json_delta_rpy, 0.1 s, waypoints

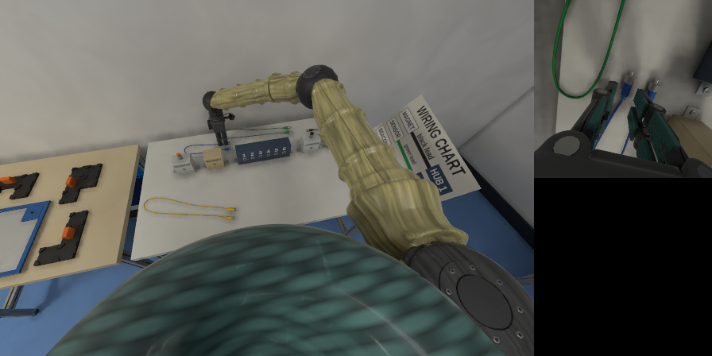R 890 36 38, -1 1 -100, -100 4 1, 28. Base. Head -14 57. Camera 118 -17 798, 53 -13 -84, -24 -97 0

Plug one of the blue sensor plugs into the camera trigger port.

{"arm": {"position": {"x": 0.3, "y": 0.0, "z": -6.2}, "rotation": {"roll": 0.0, "pitch": -0.5, "yaw": 0.2}}, "base": {"forward": 0.3, "left": 0.0, "turn_left": 0.0}, "head": {"pan": 0.1, "tilt": -0.3}}
